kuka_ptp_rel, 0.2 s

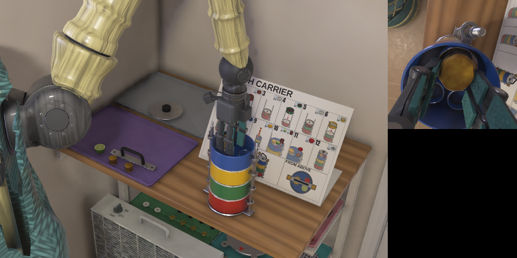R joints 163 31 -62 132 11 -13 66, 257 -656 1079, 0 0 -100, 60 -80 1, 41. Torso joints 815. Base. Camera -882 -269 1985, 79 -20 -59, -23 -97 2

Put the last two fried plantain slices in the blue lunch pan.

GRIP(55.8)
